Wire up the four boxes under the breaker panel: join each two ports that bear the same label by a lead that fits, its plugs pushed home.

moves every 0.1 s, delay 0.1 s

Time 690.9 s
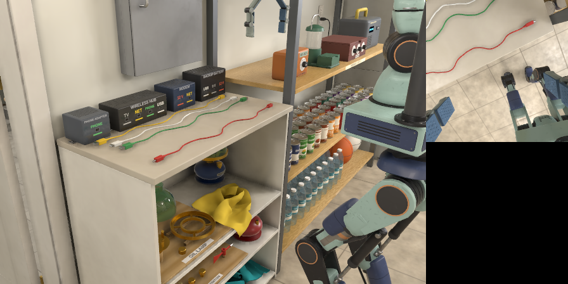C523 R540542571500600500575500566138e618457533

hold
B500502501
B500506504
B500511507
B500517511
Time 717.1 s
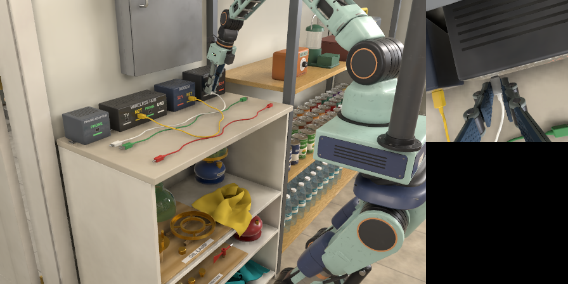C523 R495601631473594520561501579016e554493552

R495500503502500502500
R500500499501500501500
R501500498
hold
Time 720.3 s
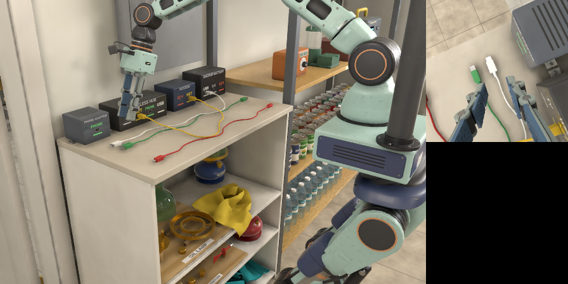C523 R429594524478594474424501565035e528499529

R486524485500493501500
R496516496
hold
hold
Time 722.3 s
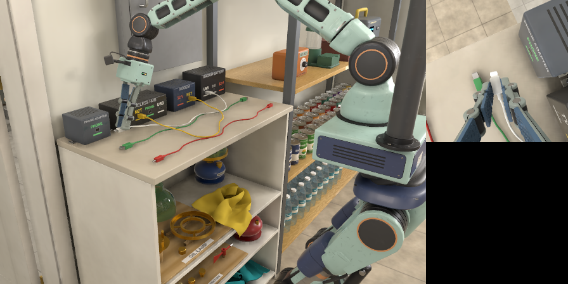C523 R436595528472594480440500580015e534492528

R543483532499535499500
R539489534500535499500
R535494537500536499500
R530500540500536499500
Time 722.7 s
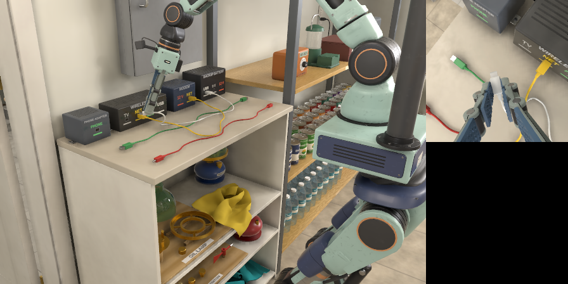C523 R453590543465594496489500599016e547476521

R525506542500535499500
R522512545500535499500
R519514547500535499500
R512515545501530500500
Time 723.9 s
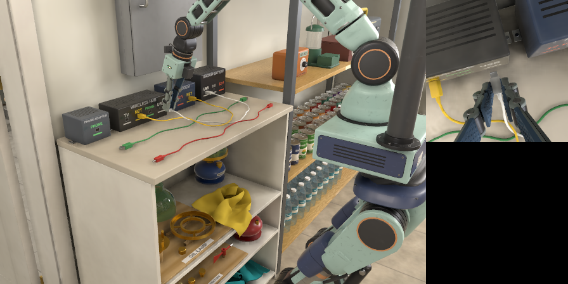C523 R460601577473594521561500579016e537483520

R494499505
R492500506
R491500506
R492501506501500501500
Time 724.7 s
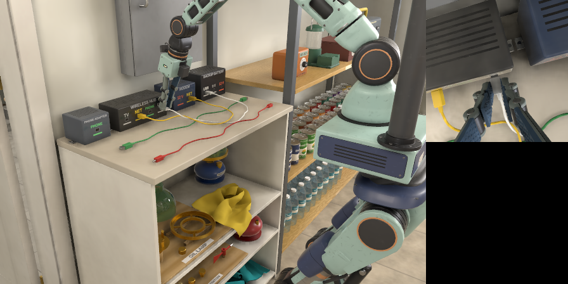C523 R456601580473594520561500579016e534487522

R490501508
R495500503502500502500
R501500499501500501500
R502500499
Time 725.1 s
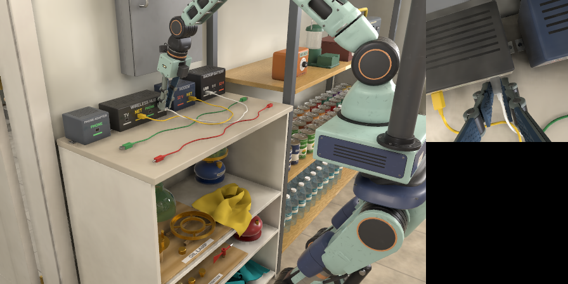C523 R456601580473594521561500579016e535487521

R502499499
hold
R501499499
R501499499500500500519
hold
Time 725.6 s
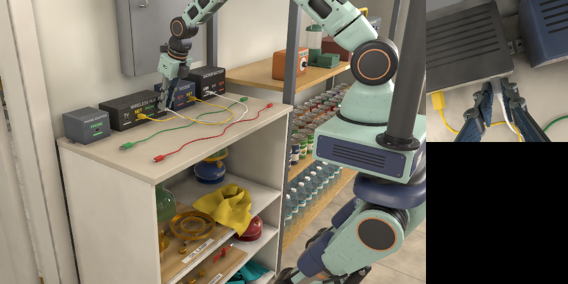C523 R457601580473594521561500579017e535486521

hold
hold
R501498499
R507485494
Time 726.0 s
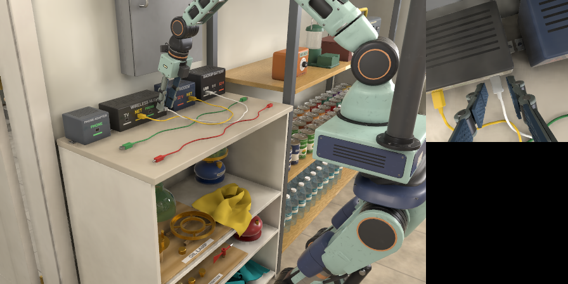C523 R457601579472594521561500579035e535486521

R510473486500496500500
R503473472500485500500
R493482460500474499500
R486490455500468499500
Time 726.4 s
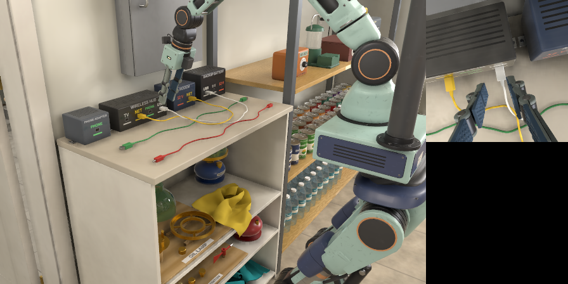C523 R459591570469594517548500588035e543478518

R483494455499466499500
R482498455499466500500
R481500456499466500500
R481501455500465500500
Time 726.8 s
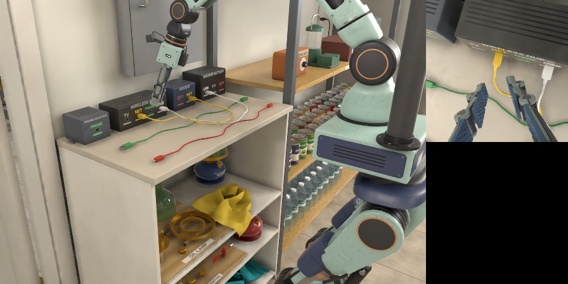C523 R450589548466594498494500600035e545478522

R481502456500465500500
R480505456499466500500
R480506457499466500500
R481509458500467500500
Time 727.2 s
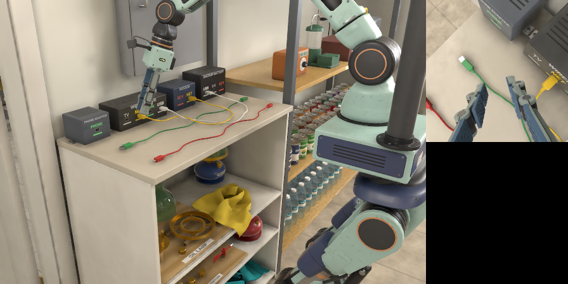C523 R442590529472594481445500584035e539485526

R482513461500469501500
R487520472500479501500
R494525486499489500500
R498517496
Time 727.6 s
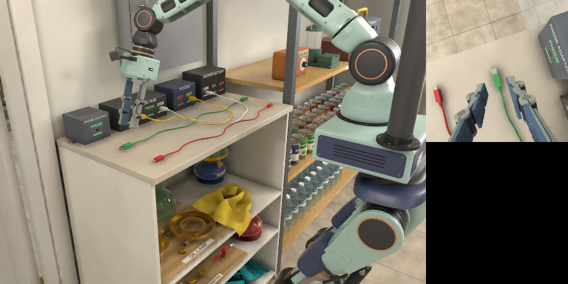C523 R437598517480594473421500561035e530495528

hold
R500499500500500501500
hold
hold
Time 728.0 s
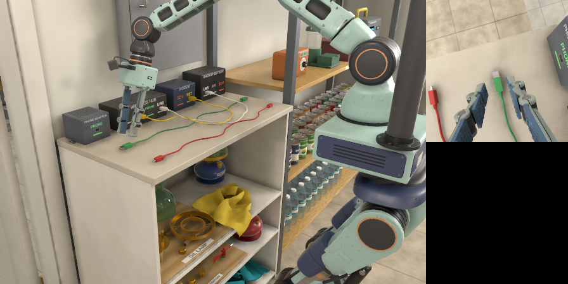C523 R437600517479594472420500560035e530496528

R500510500500502500492
R500520500
R500522500500501499500
R500517501500501499473
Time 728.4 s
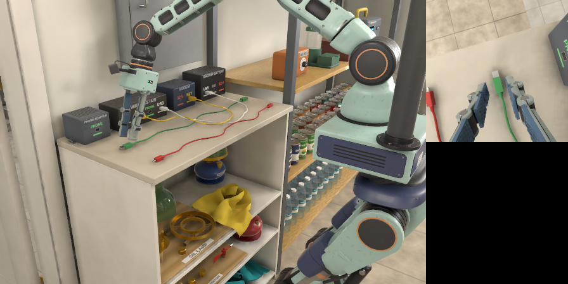C523 R437606517479594473421501562027e528499529

R500509500
R500503500
hold
hold
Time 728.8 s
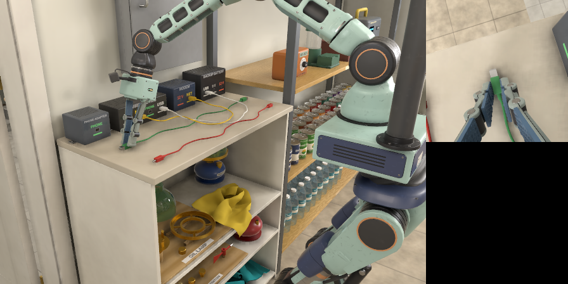C523 R437608517479594473422501562014e528500529

hold
R500498500
R500483500500503500500e504488492
R498469500500508500500e509480488
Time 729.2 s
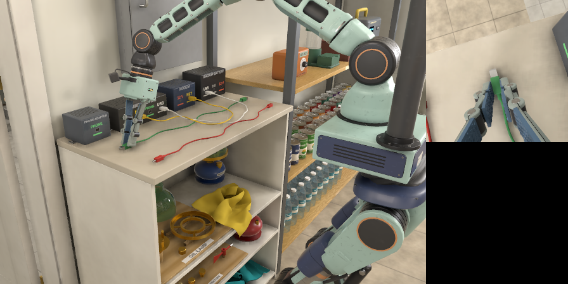C523 R437607517479594473422501563013e528498528

R496470499501518500500
R494483499500529500500
R492489498500534501500
R493491499500535500500
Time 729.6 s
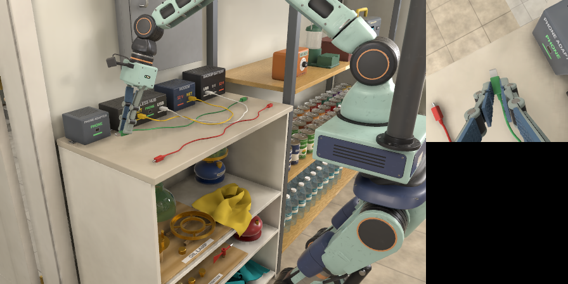C523 R434596517470594483452500588013e532489519

R492493499500535500500
R491496499500534500500
R491499500500534500500
R491501501501535500500
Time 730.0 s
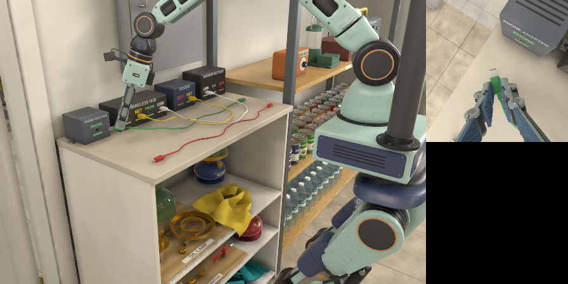C523 R431595517466594500501501600013e530486504

R491504500501536500500
R490505500500535500500
R488507503500531500500
R485509507500525500500
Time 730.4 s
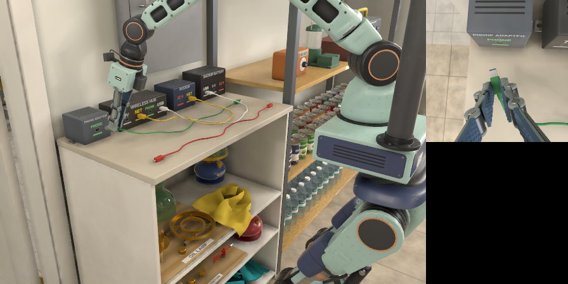C523 R426597517471594516549500587013e524492490

R483511511500515501500
R483511513500506501500
R490507509
hold
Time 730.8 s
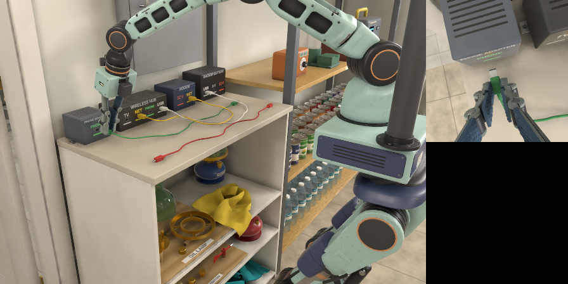C523 R420601522473594521561500579013e518501489

hold
R500499500
hold
R499501501
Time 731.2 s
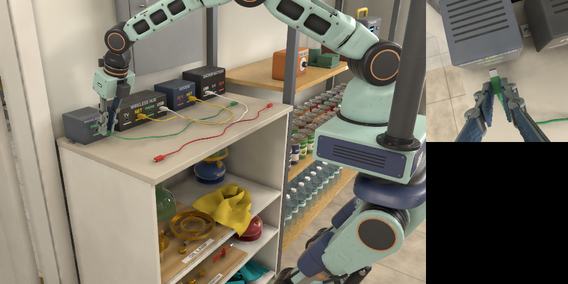C523 R420601522473594520561501579013e518501489

R497501504
R493502507
R492501508
R492500507
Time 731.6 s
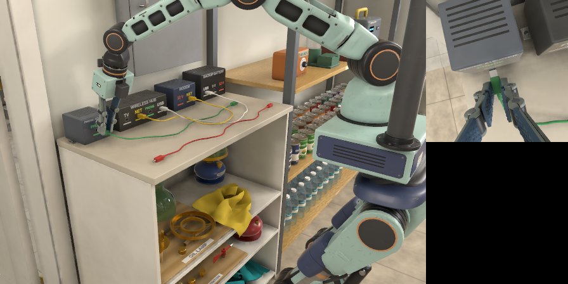C523 R418601524473594520561500579013e517504491

R490500507501500501500
R488501510
R487501510502500502500
R485501512502500504500
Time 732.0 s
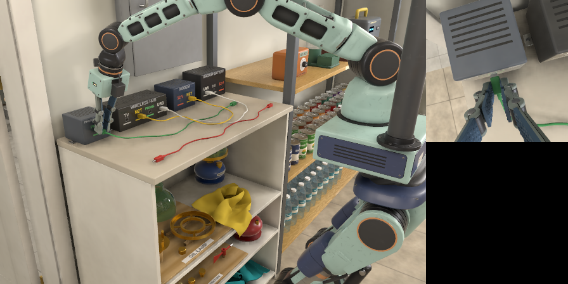C523 R416601525474594520561500579013e515508493

R487501511502500504500
R489501509
R495501505501500503500
R500500501500500501500
